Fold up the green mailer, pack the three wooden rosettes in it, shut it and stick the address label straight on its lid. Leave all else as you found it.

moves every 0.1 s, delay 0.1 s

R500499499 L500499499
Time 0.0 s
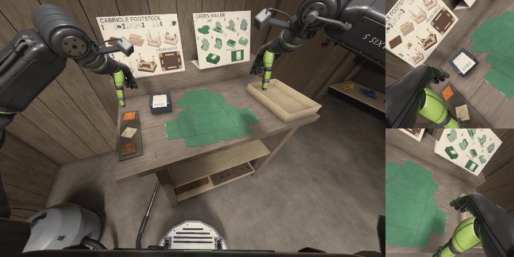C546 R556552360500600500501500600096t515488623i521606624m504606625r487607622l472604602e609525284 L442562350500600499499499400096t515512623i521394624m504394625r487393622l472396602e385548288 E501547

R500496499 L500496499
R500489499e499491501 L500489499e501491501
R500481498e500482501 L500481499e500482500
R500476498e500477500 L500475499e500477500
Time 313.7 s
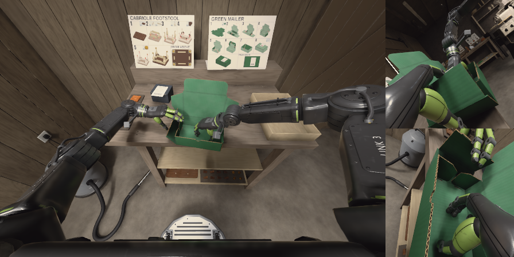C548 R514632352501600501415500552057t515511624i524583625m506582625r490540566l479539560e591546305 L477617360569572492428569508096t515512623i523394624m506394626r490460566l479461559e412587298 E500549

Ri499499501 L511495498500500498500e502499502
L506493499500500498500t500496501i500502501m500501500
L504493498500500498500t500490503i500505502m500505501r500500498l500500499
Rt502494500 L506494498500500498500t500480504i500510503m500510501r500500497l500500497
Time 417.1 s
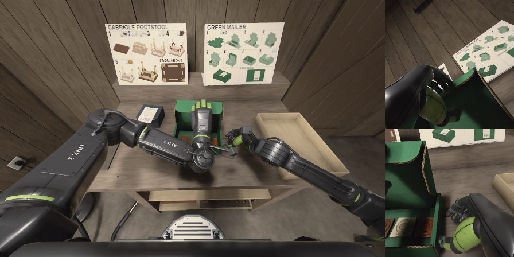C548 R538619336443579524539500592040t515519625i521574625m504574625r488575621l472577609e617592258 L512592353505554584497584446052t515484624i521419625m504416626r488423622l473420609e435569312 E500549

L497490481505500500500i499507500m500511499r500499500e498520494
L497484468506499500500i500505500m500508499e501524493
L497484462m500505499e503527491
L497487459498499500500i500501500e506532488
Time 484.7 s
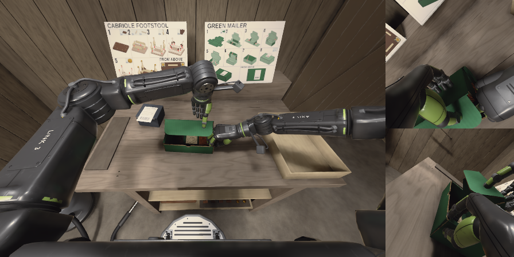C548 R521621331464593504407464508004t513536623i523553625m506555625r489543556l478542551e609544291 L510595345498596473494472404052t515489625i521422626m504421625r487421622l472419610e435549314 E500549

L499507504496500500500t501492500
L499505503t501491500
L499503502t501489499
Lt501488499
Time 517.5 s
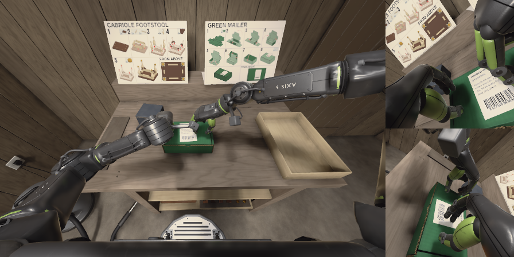C548 R513601338493600501402493520030t516524625i524569626m506569625r490540566l478539559e599523294 L471604343496597523515524404032t520480626i523434626m506433626r490460566l479461560e405591291 E500549

R547486502 L457477499t496494499e466483485
R547486503 L455477500t498496499
R539489502 L465481499
R520494500 L483490499
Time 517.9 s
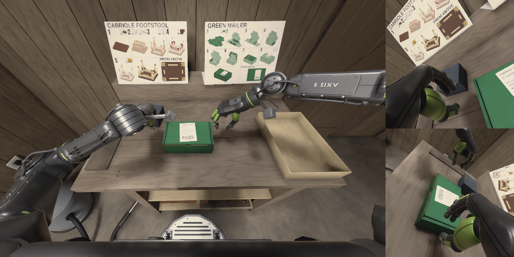C548 R534595339493600502402493520030t515524624i524569626m506569625r490540566l478539559e612527284 L453594343496597524515524404025t515473625i523434626m506433626r490460566l479461560e391584284 E500549

hold
L499500500
hold
hold
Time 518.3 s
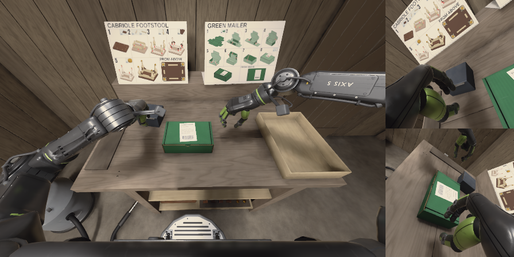C548 R537594339493600501402493520030t515524624i524569626m506569625r490540566l478539559e612527283 L451593343496597524515524404024t515472624i523434626m506433626r490460566l479461560e390584284 E500549

L500499498
hold
hold
hold
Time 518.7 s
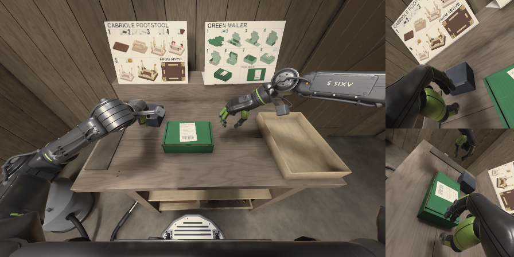C548 R537594339493600501402493520030t515524624i524569626m506569625r490540566l478539559e612527283 L451593343496597524515524404024t515472624i523434626m506433626r490460566l479461560e390584284 E500549

hold
hold
hold
hold
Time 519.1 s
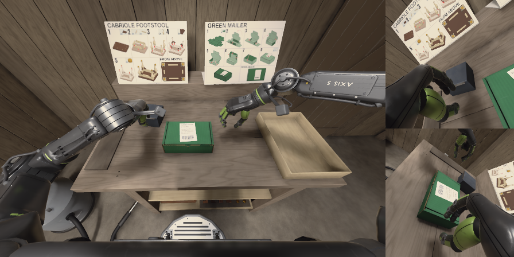C548 R537594339493600501402493520030t515524624i524569626m506569625r490540566l478539559e612527283 L451593343496597524515524404024t515472624i523434626m506433626r490460566l479461560e390584284 E500549

hold
hold
hold
hold
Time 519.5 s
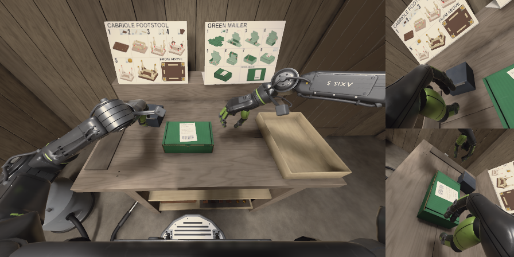C548 R537594339493600501402493520030t515524624i524569626m506569625r490540566l478539559e612527283 L451593343496597524515524404024t515472624i523434626m506433626r490460566l479461560e390584284 E500549

done
